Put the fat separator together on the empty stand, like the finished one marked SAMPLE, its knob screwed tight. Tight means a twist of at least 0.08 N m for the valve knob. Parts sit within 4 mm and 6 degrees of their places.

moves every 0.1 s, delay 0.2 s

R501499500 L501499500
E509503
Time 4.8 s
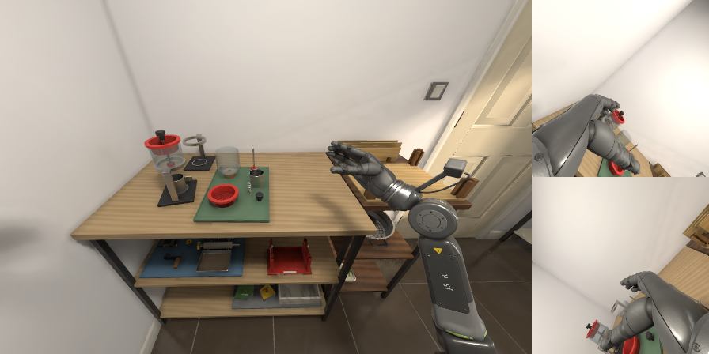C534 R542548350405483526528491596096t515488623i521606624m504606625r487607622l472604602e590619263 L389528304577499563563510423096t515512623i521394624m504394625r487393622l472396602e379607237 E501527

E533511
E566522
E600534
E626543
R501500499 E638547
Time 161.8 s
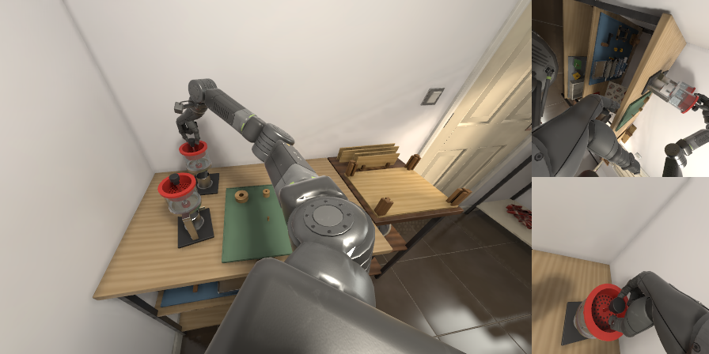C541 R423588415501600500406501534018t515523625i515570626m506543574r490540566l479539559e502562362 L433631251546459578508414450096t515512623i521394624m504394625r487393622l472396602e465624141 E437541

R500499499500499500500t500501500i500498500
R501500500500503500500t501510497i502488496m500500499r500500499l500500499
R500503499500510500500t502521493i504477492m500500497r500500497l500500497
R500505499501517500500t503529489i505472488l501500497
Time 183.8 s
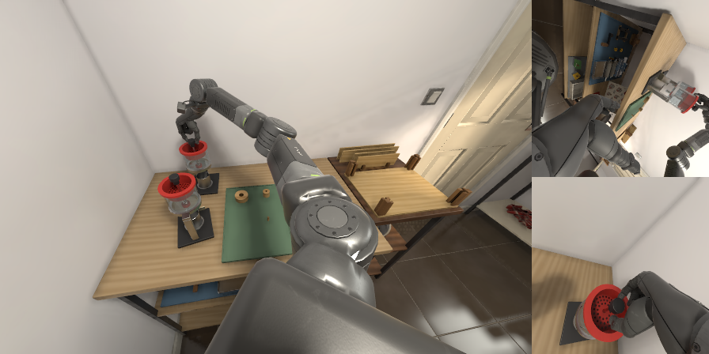C541 R423588415500600500406500535019t515523624i515570625m507543574r490540566l478539560e505558362 L433631251546459578508414450096t515512623i521394624m504394625r487393622l472396602e465624141 E437541

R501499499501499499500t500503500i500495500
R501499499501503499500t500501500i500498500
R500502499501510500500t501511497i502489497m500500499r500501499l500500499
R500505499500516500500t502522493i504479492m500500497r500500497l500500497
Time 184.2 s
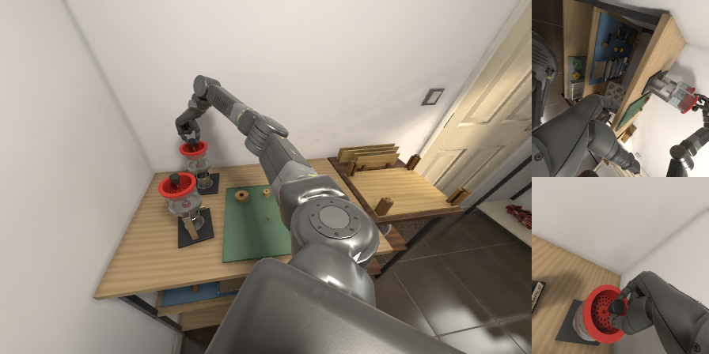C541 R423588415500600500401500511015t515525625i515567626m507543574r490540566l479539560e499557361 L433631251546459578508414450096t515512623i521394624m504394625r487393622l472396602e465624141 E437541

R500507499500521500500t503529490i505472489
R500508499500524500500i504473489m500500497r500500497l501500497
R500508499500533499500t505527490m500500497r500500497l501501498
R500508499499542499500m500500497l501501498e508508501
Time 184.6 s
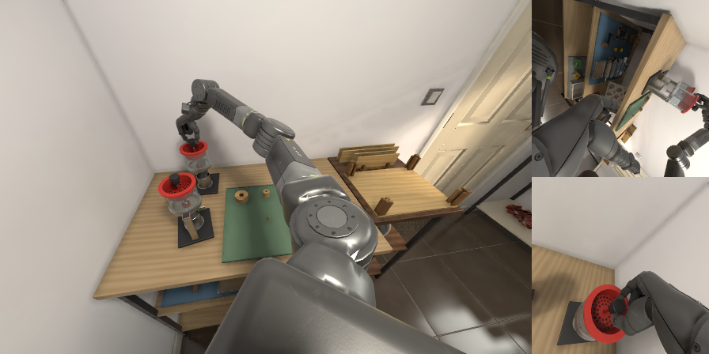C541 R423589415499600501405499532012t512527624i516565625m507544571r490540563l479539557e504559362 L433631251546459578508414450096t515512623i521394624m504394625r487393622l472396602e465624141 E437541

R500508500499550499500t509527491m500500497r500500497l500500498e498512498
R499508500499557499500t510526491m500500497l500500498e483509496
R499508500499561499500t511526491m500500497r500501497l500500498e469502494
R499507500499563499500
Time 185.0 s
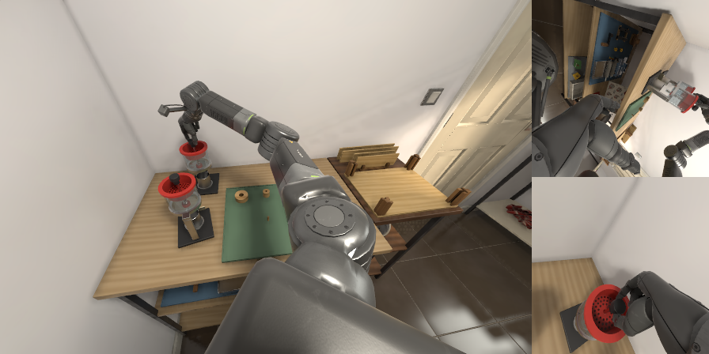C541 R423589415499600500437499578011t510528623i518565625m507544568r490540560l479540555e507561363 L433631251546458578508414450096t515512623i521394624m504394625r487393622l472396602e465624141 E437541

R499504500500550498500t505514497i500486496r500500499
R499499499500528498500t498500500i500499500m500500502r500499501l500500501
R499497499500498498500t497500500i500501500m500500502
R501498500500473499500t498499499i501502500
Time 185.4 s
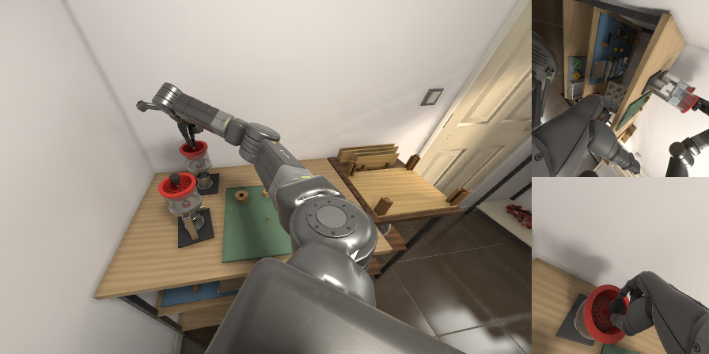C541 R423589415499600500504500600012t513527624i518565625m507544565r490540558l478540553e494561360 L433631251546458578508414450096t515512623i521394624m504394625r487393622l472396602e465624141 E437541

R502498500500457500500t499499499i500502500
R502498499500450500500t500498500i501502500
R500497498500449500500t502494500i499506500m500500503r500500502l500500502
R499498498500449501500t503495501i498505500m500500505r500501504l501499504e519499504
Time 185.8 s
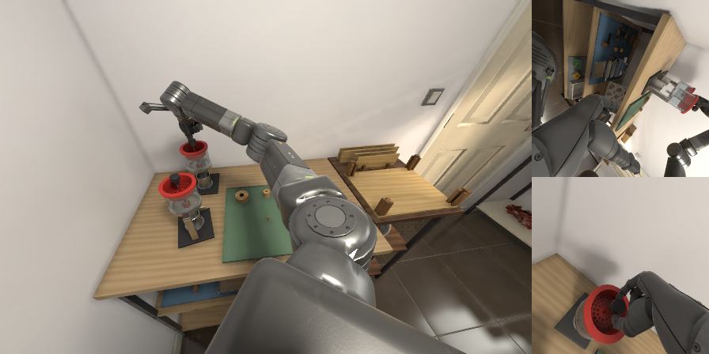C541 R423589415500600500468500595016t511525623i518568626m507544567r490540560l478540554e499562361 L433631251546459578508414450096t515512623i521394624m504394625r487393622l472396602e465624141 E437541

R499498499500449501500i497504500m500500505
R500498500500449501500t502499501i498501500m500500504r500501503l501499503
R499498499501459501500r500500502
R498498499501477501500t501500500r500500502l500500501
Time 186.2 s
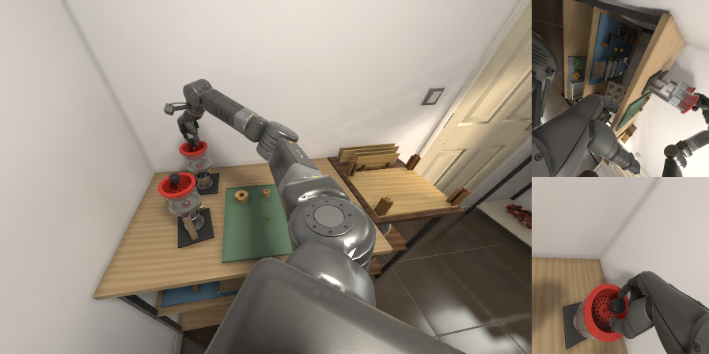C541 R423588415501600500415501553023t513520624i516573626m507543572r490540563l479539558e506562362 L433631251546459578508414450096t515512623i521394624m504394625r487393622l472396602e465624141 E437541

R499499499m500500501r500500502l500500501
R500499499500499500500t501500500
hold
hold
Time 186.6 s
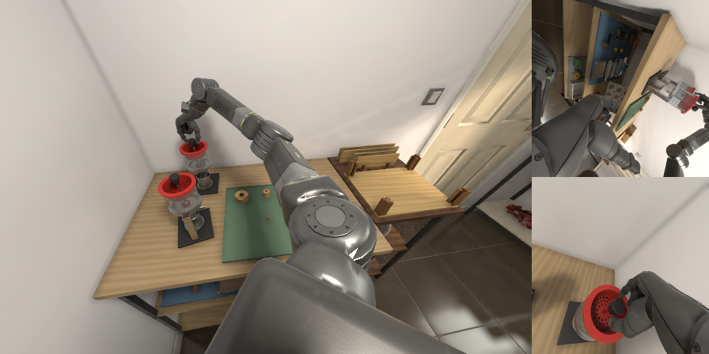C541 R423588415499600500404499527023t514520624i515573626m507543573r490540565l479539559e503561362 L433631250546459578508414450096t515512623i521394624m504394625r487393622l472396602e465624140 E437541

hold
hold
R499499498t500506500i499495500
R499499498500501499500
R499499498t500506500i500494500
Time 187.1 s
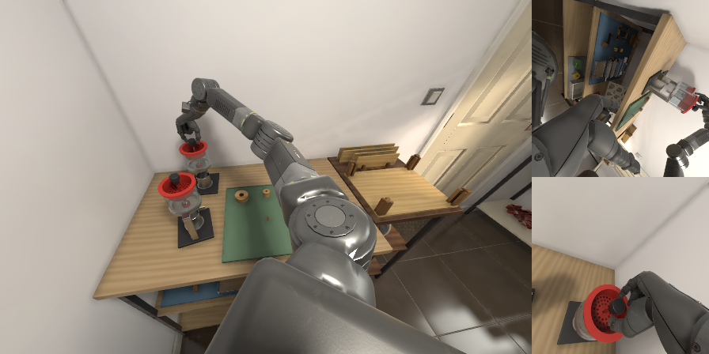C541 R423588415499600500404499527023t515520625i515573626m507543574r490540566l479539560e503561362 L433631251546459578508414450096t515512623i521394624m504394625r487393622l472396602e465624141 E437541

R499498498500502499500t500505500i500494500
Rt500505500i500494500
R500500499500502500500t501505499i501494499
R500503500500506500500t502516495i503484495m500500498r500500498l500500498
